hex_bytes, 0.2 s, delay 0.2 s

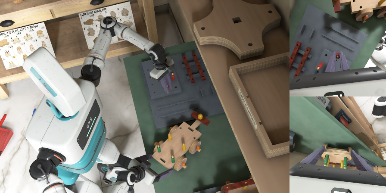R -116 1526 688, 49 70 53, -74 0 67, 110. L -60 1485 1091, 13 98 -12, -68 0 -74, 15. Base. Camera 1587, -10 81 57, 99 12 0

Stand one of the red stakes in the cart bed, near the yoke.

800800800800800800388A2A8FB811800800800F2E800800800
